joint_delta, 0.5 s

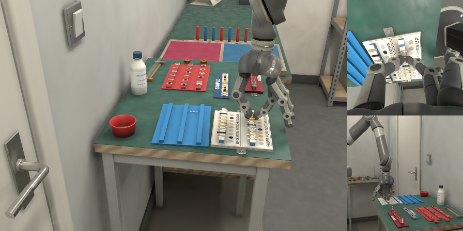R joints 13 40 -36 127 46 40 100, 365 -272 46, 5 9 -99, -91 42 -1, 1, tips 0 -14 176, 30 101 174, 0 11 178, -30 101 173. Torso joints 808. Base. Camera 636 616 536, -4 -87 -49, -100 5 -1

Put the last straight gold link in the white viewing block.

R500500500500500500500507t500497500i500524483m500504500r500523485 B500500500
